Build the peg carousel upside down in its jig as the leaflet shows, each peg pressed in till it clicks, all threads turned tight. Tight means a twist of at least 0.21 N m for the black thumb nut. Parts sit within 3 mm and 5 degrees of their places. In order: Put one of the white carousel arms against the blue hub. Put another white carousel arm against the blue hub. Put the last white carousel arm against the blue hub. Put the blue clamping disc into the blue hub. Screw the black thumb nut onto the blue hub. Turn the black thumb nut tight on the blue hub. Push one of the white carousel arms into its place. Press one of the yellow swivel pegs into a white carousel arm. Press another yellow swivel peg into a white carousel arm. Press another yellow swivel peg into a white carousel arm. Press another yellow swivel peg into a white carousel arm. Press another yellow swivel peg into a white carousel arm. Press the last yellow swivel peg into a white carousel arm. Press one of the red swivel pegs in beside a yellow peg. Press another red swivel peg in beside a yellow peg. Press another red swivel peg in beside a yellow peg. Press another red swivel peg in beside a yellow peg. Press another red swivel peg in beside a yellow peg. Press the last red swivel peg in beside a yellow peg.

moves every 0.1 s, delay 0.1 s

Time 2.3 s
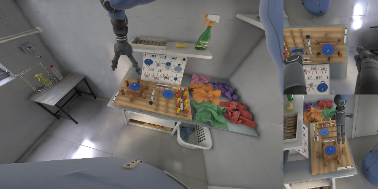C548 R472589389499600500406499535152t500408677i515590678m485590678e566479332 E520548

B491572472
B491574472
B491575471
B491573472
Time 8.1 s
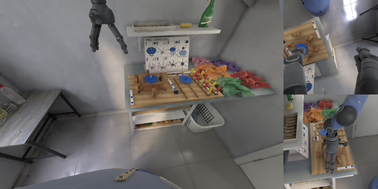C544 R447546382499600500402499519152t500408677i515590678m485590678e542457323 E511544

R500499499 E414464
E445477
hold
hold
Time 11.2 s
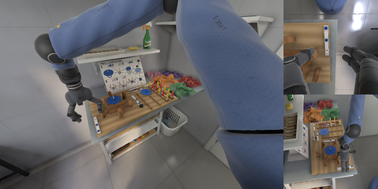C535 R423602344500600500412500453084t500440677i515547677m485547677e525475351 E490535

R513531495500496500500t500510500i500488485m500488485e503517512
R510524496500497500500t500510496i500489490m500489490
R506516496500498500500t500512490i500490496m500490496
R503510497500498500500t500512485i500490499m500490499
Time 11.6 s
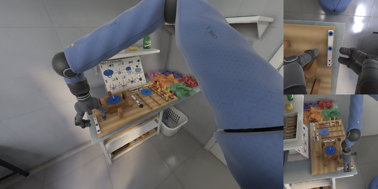C535 R429615342500600500414500449057t500452675i515532661m485532661e527481356 E490535

Rt500513486i500495500m500495500
Rt500510491i500495500m500495500
Rt500508496i500497500m500497500
Rt500506499i500497500m500497500
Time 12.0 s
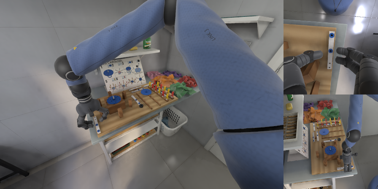C535 R429617342500600500415500447034t500467659i515524660m485524660e527483357 E490535

Rt500505500
Rt500507500
Rt500504499i500499499m500499499
Rt500503500i500499500m500499500
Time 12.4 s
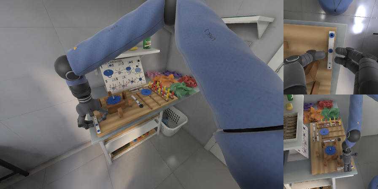C535 R429617342500600500415500448025t500474659i515522660m485522660e527483357 E490535

Rt500501499i500498499m500498499
Rt500503499i500496499m500496499
Rt500501500i500501500m500501500
hold
Ri500502501m500502501
R499499498
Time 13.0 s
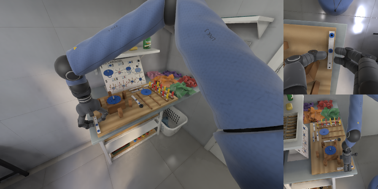C535 R429617342500600500415500448020t500477658i515520659m485520659e527483357 E490535

hold
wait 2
R499501499
R498503500
R498506500
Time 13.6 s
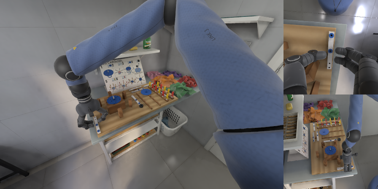C535 R429617341500600500415500448022t500477658i515521660m485521660e526483357 E490535

R499507499
R500507499
R500505499
R499503499
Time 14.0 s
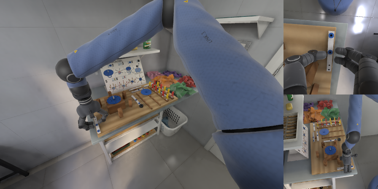C535 R429620342500600500415500448022t500477658i515521660m485521660e525485358 E490535

hold
hold
hold
Rt500506500i500495500m500495500
hold
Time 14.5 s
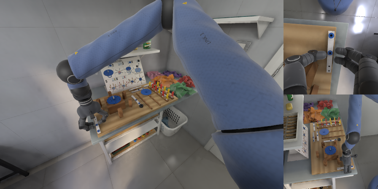C535 R429621342500600500415500448021t500477658i515521660m485521660e525486358 E490535

Ri500495500m500495500
Rt500503500i500495500m500495500
Rt500503500i500495500m500495500
Rt500503500i500495500m500495500
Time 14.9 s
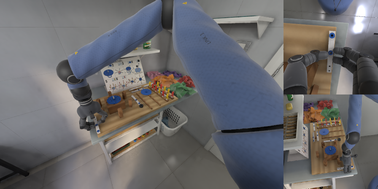C535 R429621342500600500415500448010t500483659i515515660m485515660e525486358 E490535

R499499499t500499499i500499499m500499499
R499499499t500501498i500498498m500499498
Rt500502497m500498498
R500498499t500504498i500497499m500497499
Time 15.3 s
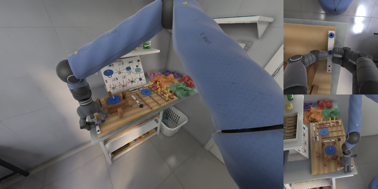C535 R429621342500600500415500448009t500482658i515514660m485514660e525485358 E490535

R500494499t500505498
R500488499e503492496
R502477501i500496498m500496498e508485493
R506467504t500505498e514482491
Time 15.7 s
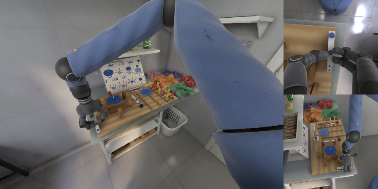C535 R429617342500600500415500448008t500483658i515514660m485514660e526484357 E490535

R511458508m500495498e523478490
R517454513e530476489
R528463521e538481493
R538479529e543490498
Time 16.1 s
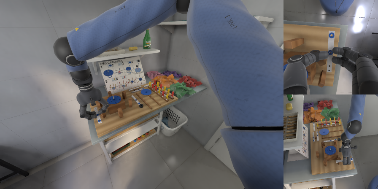C535 R435600346499600501415500447008t500483659i515514660m485514660e535474353 E490535

R540491530
R537495528
R531497524
R526498520
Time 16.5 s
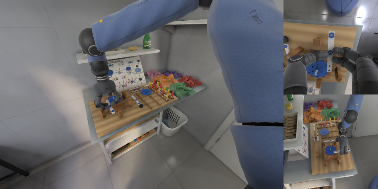C535 R451597359499600500415499448008t500483659i515514660m485514660e553471352 E490535

R519503514e514501500
R512508509e507503502
R505509504
R502507501
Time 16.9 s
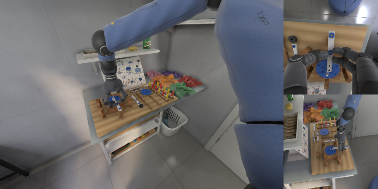C535 R459599365500600500415500447008t500483659i515514660m485514660e560472353 E490535

R500503499
hold
hold
hold
hold
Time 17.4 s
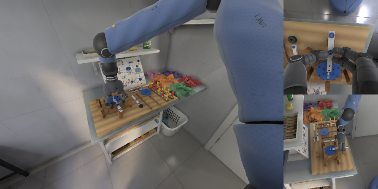C535 R459601365500600500415500448008t500483659i515514660m485514660e561473354 E490535

hold
R500499500
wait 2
R499500499
R499502499
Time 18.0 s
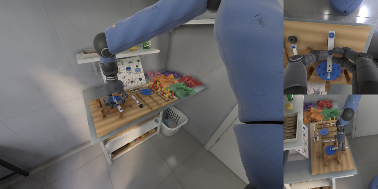C535 R459601365500600500415500448008t500483659i515514660m485514660e561473354 E490535

R499503499
R499504499
R499504499
R499505498
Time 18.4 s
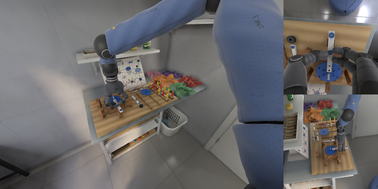C535 R459602365500600500415500448008t500483659i515514660m485514660e561474354 E490535

R499503498
R499501499501500501500
R499499499500500500500
hold
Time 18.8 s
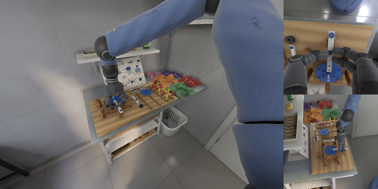C535 R459603365499600501415500448008t500483659i515514660m485514660e561475355 E490535

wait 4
Rt500503498i500498499m500498499
Rt500499500i500499500m500499500
Rt500498500i500502500m500502500
Rt500497500i500503500m500503500
Rt500496500i500505500m500505500
R499497499t500495500i500507500m500507500
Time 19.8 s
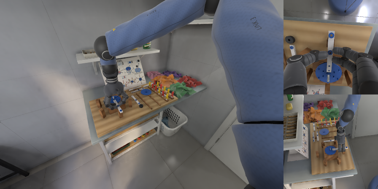C535 R459603365500600500415500448011t500481659i515515660m485515660e560475355 E490535

R500492499t500497500
R501486501
R506483510501500499500
R513483521
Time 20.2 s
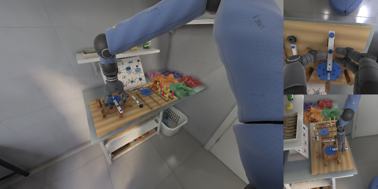C535 R459601365500600500415500448021t500477659i515521660m485521660e561474354 E490535

R522489535501500498500e513496496
R530497547502500497500e512499498
R534503554502500496500e511503501
R534506553502500496500e509506503
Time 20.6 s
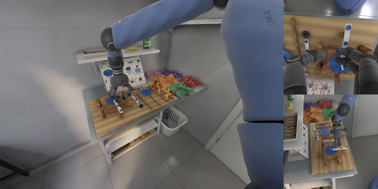C535 R468596380502600502415503447022t500477659i515522660m485522660e566472352 E490535

R530509547502500497500e505508505
R525514539503500497500e503510507
R516523525e500515511
R508532513e497519514
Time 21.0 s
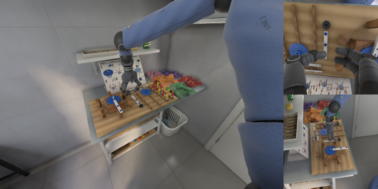C535 R481600400506600503415507447022t500477659i515522660m485522660e569474354 E490535

R503531506
R502525503
R502516501
R501510500
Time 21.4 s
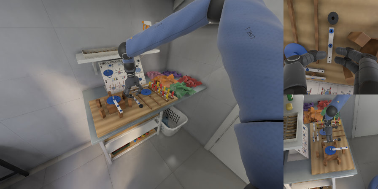C535 R484613404507600504415508448022t500477659i515522660m485522660e569481358 E490535

R499503500
hold
R499499499
hold
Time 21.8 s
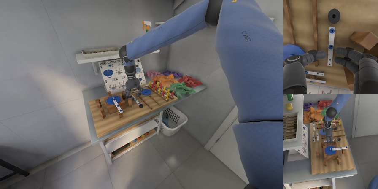C535 R484616405507600505415508448022t500477659i515522660m485522660e569483359 E490535

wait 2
R499501500
R500504500
R500507500
R500509499
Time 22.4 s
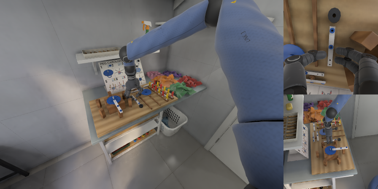C535 R485617405507600505415508448022t500477659i515522660m485522660e569484360 E490535

R499508499
R499505499
R499502499
hold
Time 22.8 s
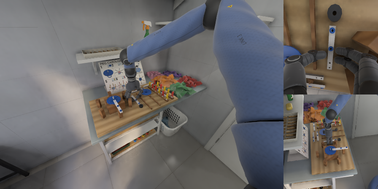C535 R485621405507600505415508448022t500477659i515522660m485522660e569486361 E490535

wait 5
R500498499
hold
hold
hold
Rt500507500i500495500m500495500
hold
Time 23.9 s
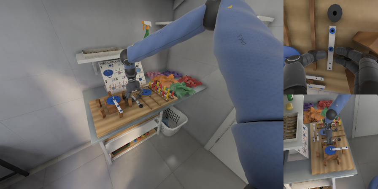C535 R485621405507600505415508448022t500477659i515522660m485522660e569486361 E490535

R500498499i500495500m500495500
Rt500504500i500495500m500494500
Ri500495500m500494500
R499498499t500500499i500495500m500494500
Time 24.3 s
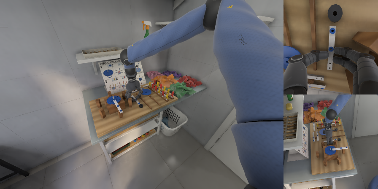C535 R485621405507600505415508448010t500484659i515516660m485516660e569486361 E490535

Ri500499499m500499499
Rt500503497m500499498
Rt500506496i500499498m500498497
R499497499
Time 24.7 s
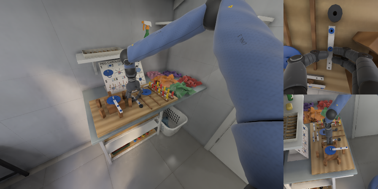C535 R485621405507600505415508448009t500482659i515514660m485514660e569486361 E490535

R499492499i500497499m500496498e499496498
R499485498500499500500e499492495
R498473496500497500500e501486491
R496462494500494500500e502481487
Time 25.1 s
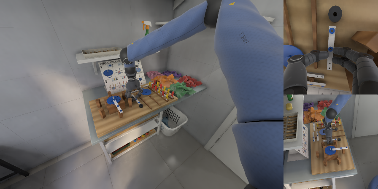C535 R485618405507600505416508447009t500483659i515515660m485514660e569484360 E490535

R491456490500487500500e500475484
R486458484499479500500e497474482
R481470478499470500500e494478485
R479485474499464500500e492485489
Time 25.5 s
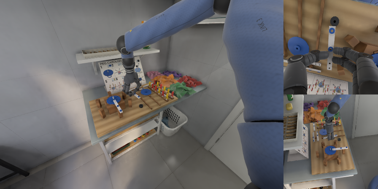C535 R481602401505600506427508432009t500483659i515515660m485514660e569473353 E490535

R478493474500463500500e491488492
R479495476500466500500e491490493
R482496479500471500500e493491494
R486497482500476500500e494494495
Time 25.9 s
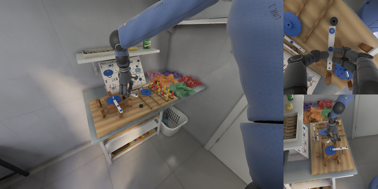C535 R473597391502600508470508405009t500483659i515515660m485514660e565466348 E490535

R489501486500481500500e496498498
R491504489500485500500e496501501
R494507493500491500500e498504504
R497507496e499505505
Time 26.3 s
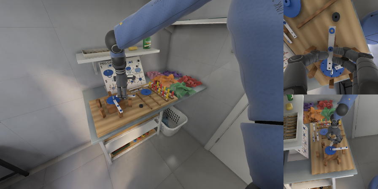C535 R468598385500600509500509400009t500483659i515515660m485514660e563464346 E490535

R499504498
R499500499500500501500
hold
R500499499
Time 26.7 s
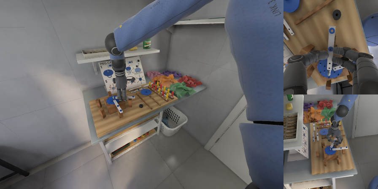C535 R467600384499600509503509400009t500483659i515515660m485514660e562465347 E490535

hold
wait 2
R499500498
R500502498501501499500
R500503498
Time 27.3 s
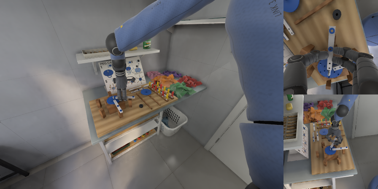C535 R467600384499600509503509400009t500483659i515515660m485514660e563465347 E490535

R499503499
R499504499
R499504499
R500504499
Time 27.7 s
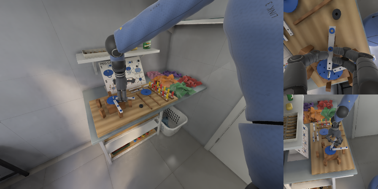C535 R467602384500600509502509400009t500483659i515515660m485514660e562466348 E490535

R499503499
R499502499
R499499499i500496498m500496499
hold
hold
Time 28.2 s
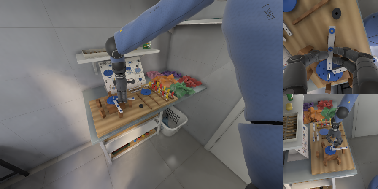C535 R467604384500600509502509400009t500483659i515514660m485514660e562467349 E490535

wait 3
Rt500503499i500498499m500498500
Rt500501500i500499500m500499500
Rt500499500i500501500m500501500
Rt500497500i500503500m500503500
R499499499t500495500i500505500m500505500
R499497499t500493500i500507500m500507500
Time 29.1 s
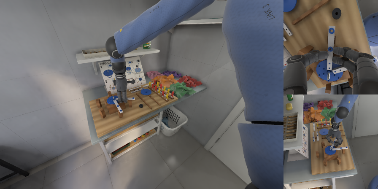C535 R467604384500600509502509400012t500481659i515516660m485516660e562467349 E490535

R500492499t500487500i500514500m500514500
R502485499t500484503i500521507m500521507
R510477502500498500500t500482512i500521516m500522516
R521473507499496500500t500474517i500527517m500527517
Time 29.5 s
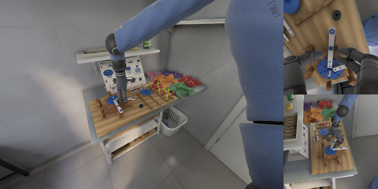C535 R468599384499600509503509400043t500467661i515532664m485532664e563466347 E490535

R537479513499494499500t500472514i500528511m500528511e531491488
R551489519498491499500t500470507i500529504m500529504e538495489
R559496521498490499500t500472502i500523501m500523501e542500491
R560499522498490499500t500473500i500525500m500525500e548512498
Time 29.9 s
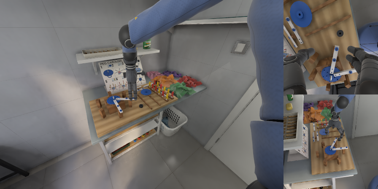C535 R486593391499600507513507401110t500434677i515566679m485566679e576462342 E490535

R559500522499490498500t500483500i500516500m500516500e557532510
R560500522499490498500i500512500m500512500e562546515
R561501522498490498500t500494499i500506499m500506499e553536506
R560500522498490498500e540518494
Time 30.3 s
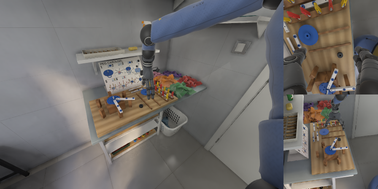C535 R511593400499600505528505404152t500412677i515587679m485587678e600472343 E490535

R559498521498490498500t500498500e532508489
R558500521499490498500e528506489
R553507520499491499500t500501500e524509493
R546516518499492499500e524520500
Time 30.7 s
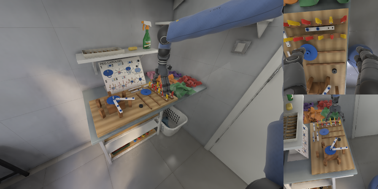C535 R536594410499600502542502409152t500409677i515590678m485590678e616478339 E490535

R534524512499494499500e522531508
R522529508500496499500
R512528504
R505522501501499499500
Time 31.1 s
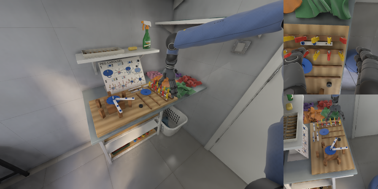C535 R549605415499600500549500413152t500409677i515590678m485590678e624487340 E490535

R503516500
R502509500
R501504499
R500501499500500500500
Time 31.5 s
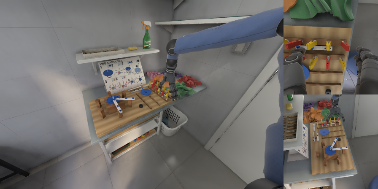C535 R551612415500600500550500413152t500409677i515590678m485590678e626492342 E490535

R499499499
hold
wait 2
R499499499
R499502499
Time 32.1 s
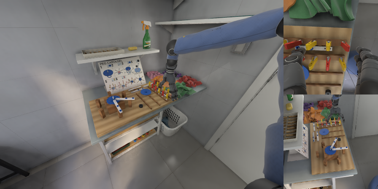C535 R551612415500600500550500413152t500409677i515590678m485590678e626492342 E490535

R499504499
R499504499e502510505
R499504499e504513505
R499504499e505515505
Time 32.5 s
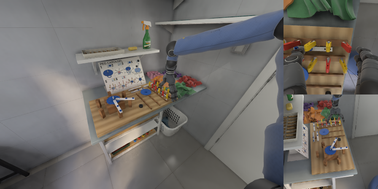C535 R551614415500600500550500413152t500409677i515590678m485590678e626493343 E490535

R499504499e504513505
R499504499
R499502499
R499501499
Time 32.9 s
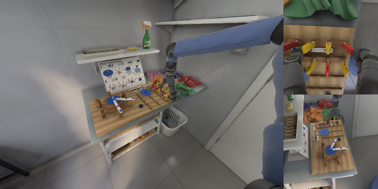C535 R551617415500600500550500413152t500409676i515590678m485590678e628498345 E490535

R499498499
hold
hold
hold
